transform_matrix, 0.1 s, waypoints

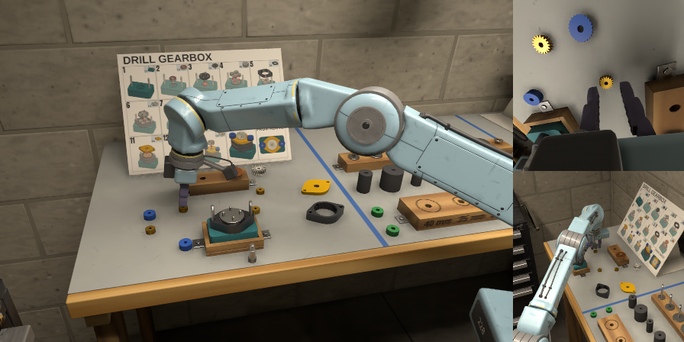R 774 -164 37, 14 5 -99, 33 -94 0, 27. Base. Camera 506 486 506, 15 -85 -50, -98 -18 1
matrix: 0.933 0.331 0.142 0.774 0.327 -0.944 0.049 -0.164 0.150 0.000 -0.989 0.037; gripper: 0.027
base: 0.000 0.000 0.000

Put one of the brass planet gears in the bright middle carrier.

matrix: 0.933 0.330 0.144 0.773 0.326 -0.944 0.048 -0.163 0.152 0.002 -0.988 0.037
